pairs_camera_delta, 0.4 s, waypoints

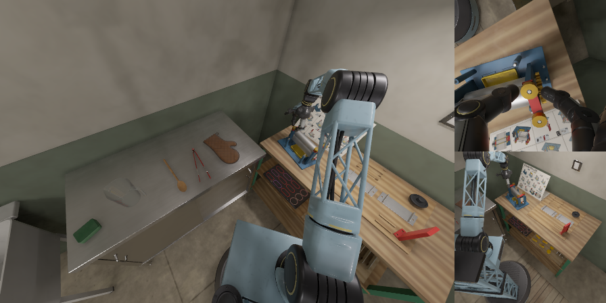R 469 -175 1044, -2 61 79, -8 -79 61, 34, tips 0 -30 176, 30 124 157, 0 27 178, -30 125 157. Base. Head 17 52. Camera 1769, 1 -61 -79

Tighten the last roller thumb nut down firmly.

position x=+1 y=+1 z=+0 rotation rx=-0.1 ry=+0.0 rz=+0.1 grip=-3 thumb thumb_x=+0 thumb_y=+2 thumb_z=+0 index index_x=+0 index_y=-1 index_z=+0 middle middle_x=+0 middle_y=-2 middle_z=+0 ring ring_x=+0 ring_y=-1 ring_z=+0 | base forward=+0 left=+0 turn_left=+0.0 | head pan=-0.1 tilt=+0.0
